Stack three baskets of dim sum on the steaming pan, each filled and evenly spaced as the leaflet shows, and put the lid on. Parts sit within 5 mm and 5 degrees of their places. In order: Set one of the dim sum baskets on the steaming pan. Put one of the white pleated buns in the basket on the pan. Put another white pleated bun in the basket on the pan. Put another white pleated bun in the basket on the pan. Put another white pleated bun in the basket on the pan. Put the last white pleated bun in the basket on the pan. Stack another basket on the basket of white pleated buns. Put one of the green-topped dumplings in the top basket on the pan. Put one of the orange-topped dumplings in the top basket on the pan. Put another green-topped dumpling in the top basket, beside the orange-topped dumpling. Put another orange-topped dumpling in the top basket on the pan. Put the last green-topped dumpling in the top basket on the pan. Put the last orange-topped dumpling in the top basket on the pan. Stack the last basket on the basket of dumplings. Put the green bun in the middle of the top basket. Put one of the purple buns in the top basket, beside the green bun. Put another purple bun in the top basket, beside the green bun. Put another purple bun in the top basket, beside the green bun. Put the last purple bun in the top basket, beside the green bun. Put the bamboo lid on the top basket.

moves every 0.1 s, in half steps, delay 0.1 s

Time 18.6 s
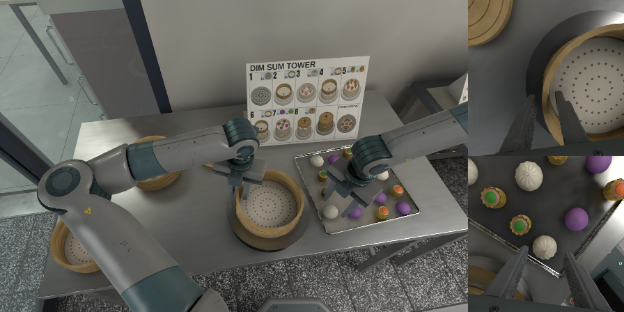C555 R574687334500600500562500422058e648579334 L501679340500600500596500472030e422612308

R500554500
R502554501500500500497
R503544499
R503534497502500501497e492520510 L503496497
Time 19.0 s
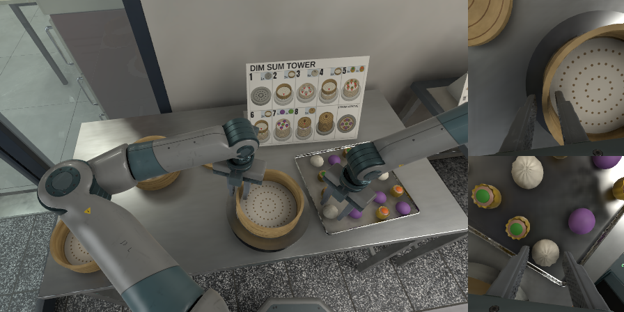C555 R573695335500600499562499422055e647584336 L501679341500600500596500472030e422612308

hold
R501508498
hold
R501500498500500500497
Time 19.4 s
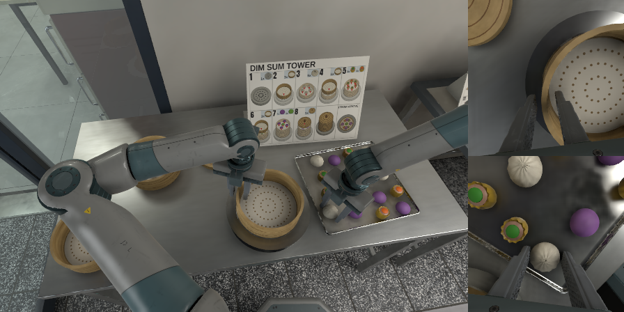C555 R574699334500600500562500422052e645586337 L501679340500600500596500472030e422612308

R503500499500500500496
R503498499500500500497
R503498499
R501498498500500500497
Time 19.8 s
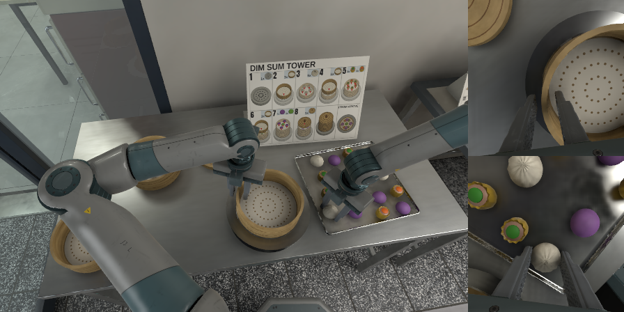C555 R574699335500600500562500422046e645586337 L501679340500600500596500472030e422612308

hold
R501498498500500500497
hold
hold
R503472499 L501472498
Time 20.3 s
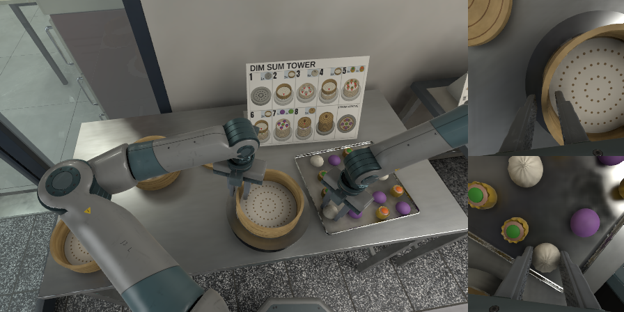C555 R573699335500600500562500422043e645586337 L501679340500600500596500472030e422612308

R501442498 L498442499
R501404498502500501497 L487410506
R500382496500498500496e523432464 L471400514500502500504
R489370496500498500508e515428461 L442420533
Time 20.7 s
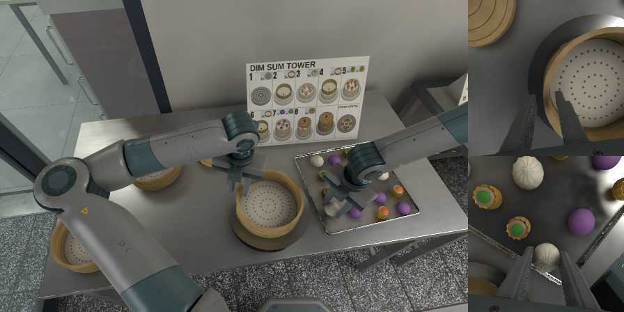C555 R573692335500600500562500422041e647582335 L500672341500600500596500472030e422609308

R474370494500496500500e499430465 L414454550
R446382489500496500508e469440475 L394490561
R420400485498494499500e439450486 L386512565500502500500
R396428480498494499500e408466498 L386526565
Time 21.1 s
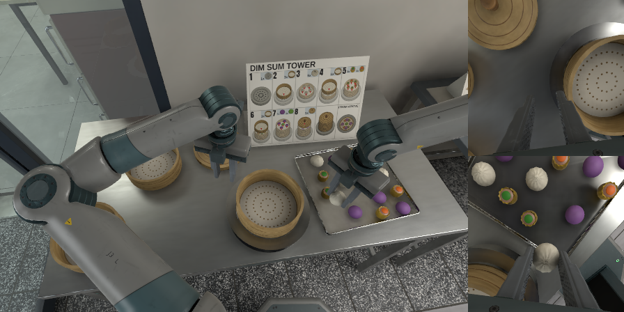C555 R570671334500600501564501423040e648570329 L488662348500600500596500472034e418607302

R380452478500494500500e390478506 L385532566
R372472475500494500500e378490510 L385534566
R368484476501494503500e374498508 L387536567501502503500
R368490476501494503500e371506505 L389542563
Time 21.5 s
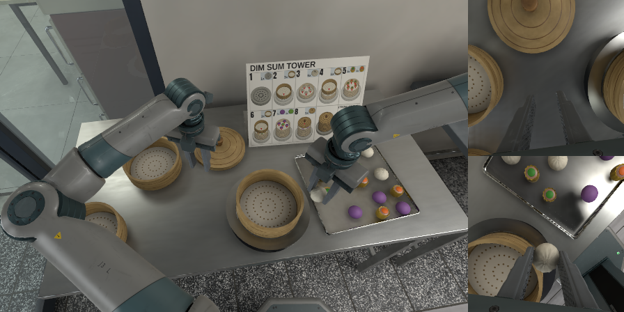C555 R552661331501600500566499425039e631565329 L470667359501600499596499471034e413611296

R366494475501494503500e373512501 L394548561
R368500476e370520496 L414554548
R371508477499496502500e374526493 L437554535504502501500
R392522479499496502500 L464540520
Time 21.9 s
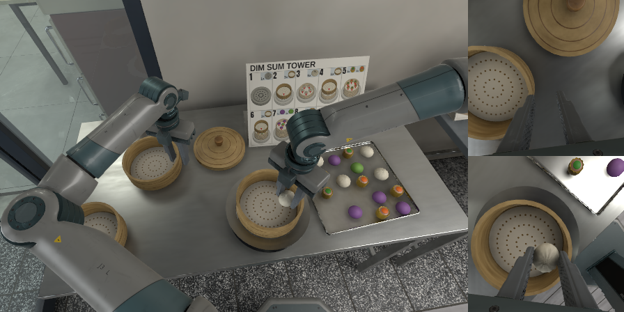C555 R530660327501600500568499427039e610565329 L452674369501600499595499470034e412614295

R420530484
R454526490
hold
hold
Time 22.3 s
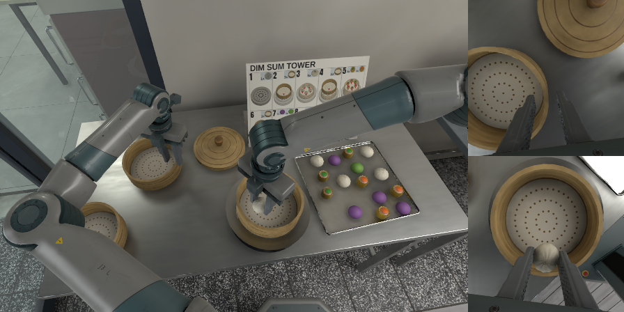C555 R514665325501600499570499428039e595570328 L447680371501600500595499469034e412616294

hold
R501500496
hold
R501514496
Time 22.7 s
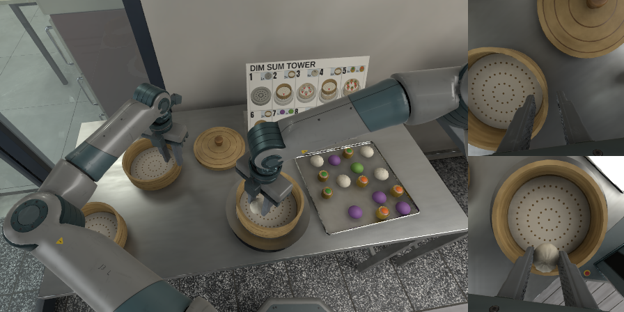C555 R514665325500600500570500428039e594570328 L447680371500600500595500469034e412617294

R503540499
R503566499
R503582499
R501576498502500501500
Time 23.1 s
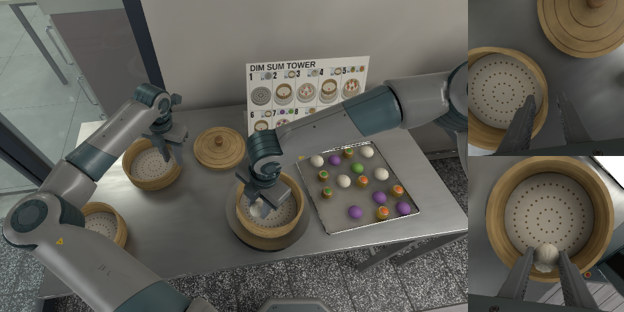C555 R513672325500600499570499428039e593573329 L447680371500600500595500469034e412617294

R501560496
R501538496502500501510
R501518496500500500504
R503506499
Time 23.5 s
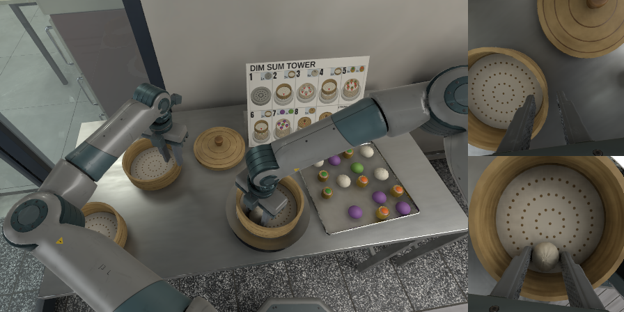C555 R513682325500600500570500428049e591578331 L447680371500600500595500469034e412617294

hold
R503498499502500501510
hold
hold
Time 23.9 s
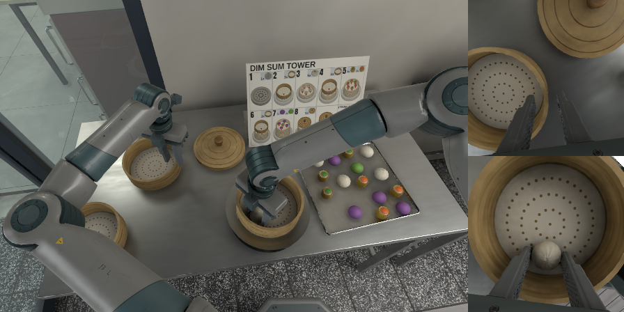C555 R513683325500600500570500428053e590579332 L447680371500600500595500469034e411617294

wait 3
R504498500
R506498500500500500497
hold
R504498500500500500497
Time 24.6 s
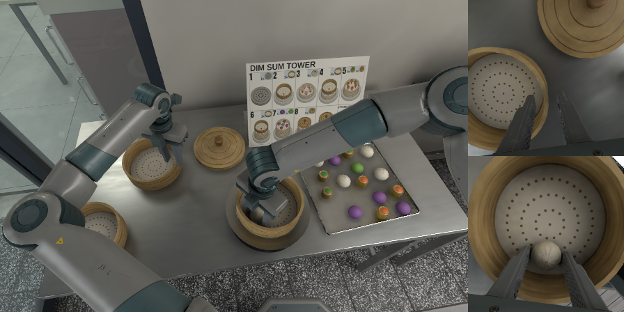C555 R514683325500600501570500428050e591579331 L447680371500600500595500469034e412617294

hold
R503498499500500500497
hold
R501498498499500502497
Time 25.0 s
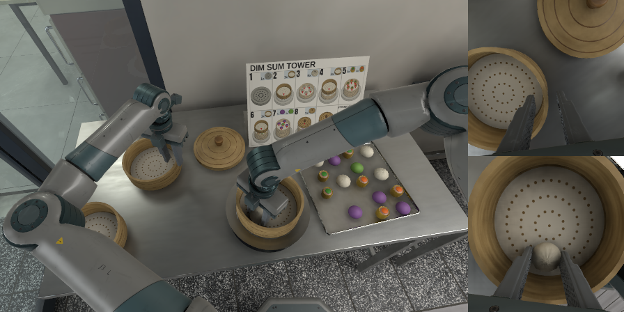C555 R514683325500600500570500428044e591579332 L447680371500600500595500469034e412617294

hold
hold
R503498499500500500500
hold
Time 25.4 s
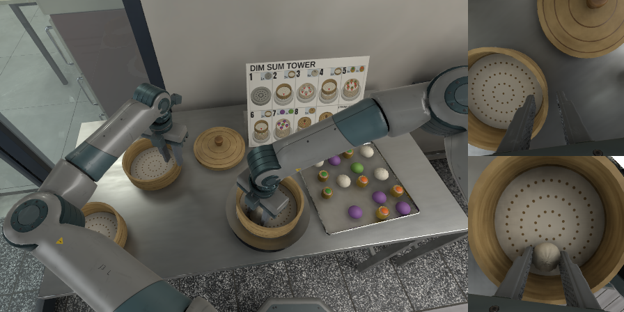C555 R514683325500600500570500428042e591579332 L447680371500600500595500469034e412617294

R503498499500500500497
R501498496500500500496
R501498496500500500508
hold
R503498499500500500508
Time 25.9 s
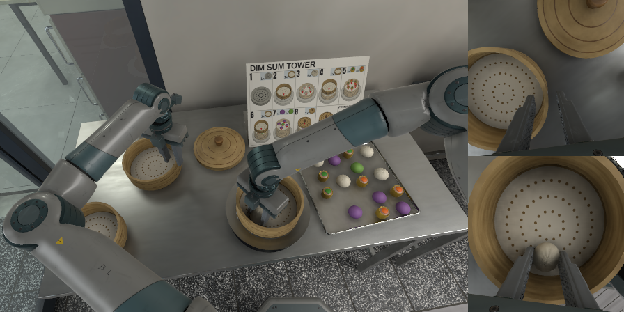C555 R514683325500600500570500428040e591579332 L447680371500600500595500469034e412617294

hold
hold
R501496498
R501494498
R498494495
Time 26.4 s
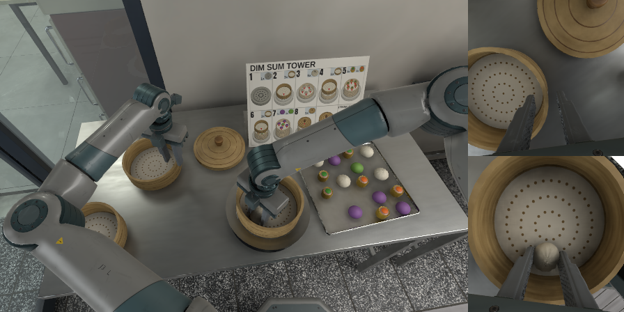C555 R514683325500600500570500428039e591579332 L447680371500600500595500469034e411617294

R496496494
R496500494
R497502497500500500510
R501502498500500500504e492502499
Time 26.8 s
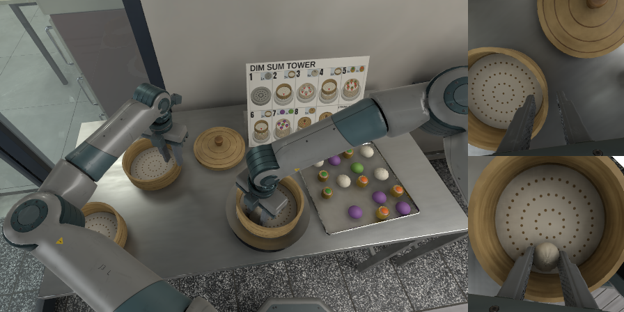C555 R513682325500600500570500428039e591579332 L447680371500600500595500469034e412617294

R503500499500500500511
hold
hold
hold
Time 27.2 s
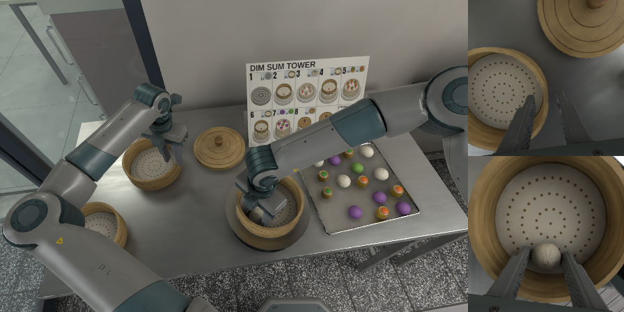C555 R513683325500600500570500428053e590579331 L447680371500600500595500469034e412616294

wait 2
R501468498
R503434499
R508394501502504501500
R519376506502510501504
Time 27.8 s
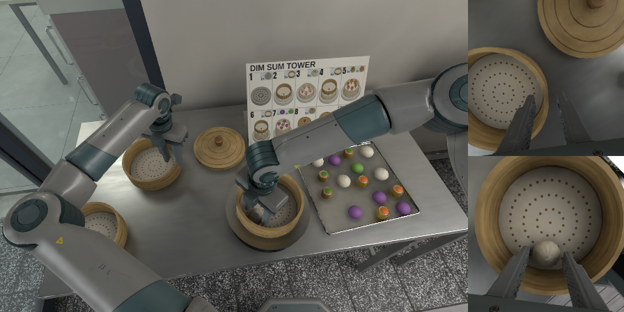C555 R513677325500600500570500428053e591577331 L447680372500600500595500469034e412616294

R551386518500522500500e563438482
R586412534500532500500e590446490
R616450548500540500500e610460499
R631480554500546500500e619474504
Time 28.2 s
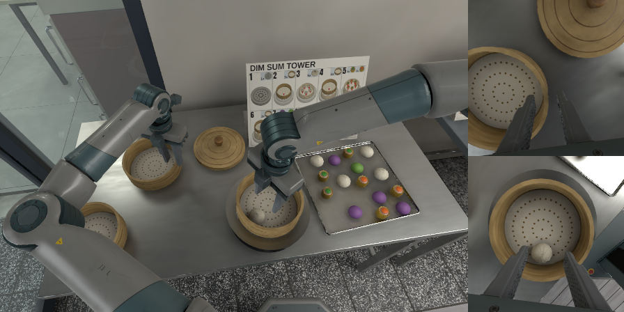C555 R519661327500600500562500422057e601566328 L447680371500600500595500469034e412616294

R637504556498548499500e616488505
R635520556498550499500
R631534556498550499500
R629542555501550498500
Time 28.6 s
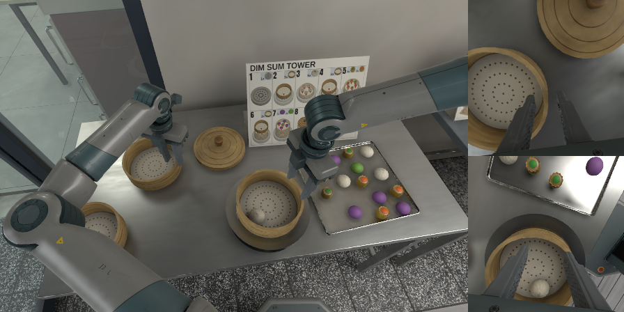C555 R543660338499600500537500407057e621563328 L448680371500600500595500469034e411616294

R626550556501550498500e592518502
R624556556501550498500e585522502
R621564559500550500500e580528504
R619570558500548500500
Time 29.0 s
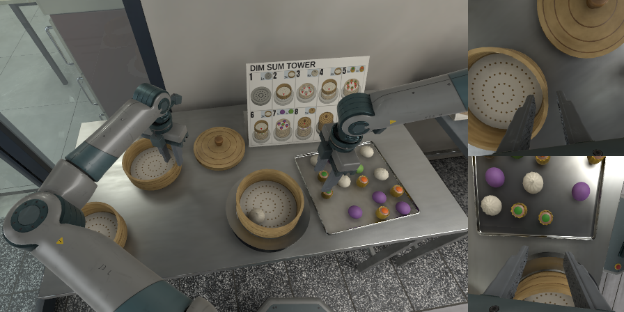C555 R563669348500600500509500400057e637565329 L447680371500600500595500469034e411617294

R616576559500546500500
R613576558501542498500e573558512
R600568552501534498500e572568514
R583556541501522498500e560562511
